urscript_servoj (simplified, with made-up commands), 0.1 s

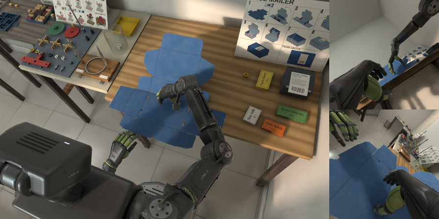R joints 58 18 -55 73 78 -75 -49, 528 -18 917, 4 -3 -100, 0 100 -2, 76, tips 15 2 125, 21 92 125, 4 92 125, -12 93 122, -28 94 107. L joints -21 34 -52 113 -120 -52 123, 310 77 887, 89 -24 -39, -38 10 -92, 40, tips 15 -19 124, 21 -75 125, 4 -74 125, -12 -75 122, -28 -77 109. Torso joints 468. Base. Camera 50 -325 1866, 40 29 -87, 37 -92 -14
right: servoj([1.0087, 0.3124, -0.9564, 1.2790, 1.3641, -1.3142, -0.8638])
right: rq_move(54)
right: set_thumb([0.015, 0.002, 0.125])
right: set_index([0.021, 0.092, 0.125])
right: set_middle([0.004, 0.092, 0.125])
right: set_ring([-0.012, 0.093, 0.122])
right: set_little([-0.028, 0.094, 0.107])
left: servoj([-0.3668, 0.5887, -0.9041, 1.9782, -2.0960, -0.9105, 2.1426])
left: rq_move(148)
left: set_thumb([0.015, -0.019, 0.124])
left: set_index([0.021, -0.075, 0.125])
left: set_middle([0.004, -0.074, 0.125])
left: set_ring([-0.012, -0.075, 0.122])
left: set_little([-0.028, -0.077, 0.109])
set_torso([0.468])
set_base([0.000, 0.000, 0.0000])

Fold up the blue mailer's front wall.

right: servoj([0.9863, 0.2945, -0.9675, 1.2404, 1.3461, -1.2858, -0.9025])
right: set_middle([0.004, 0.091, 0.125])
right: set_little([-0.028, 0.095, 0.107])
left: servoj([-0.3675, 0.5903, -0.9046, 1.9790, -2.0967, -0.9111, 2.1441])
left: rq_move(147)
left: set_thumb([0.015, -0.018, 0.125])
left: set_index([0.022, -0.075, 0.125])
left: set_ring([-0.013, -0.075, 0.122])
left: set_little([-0.027, -0.076, 0.109])
set_base([0.000, 0.000, -0.0001])
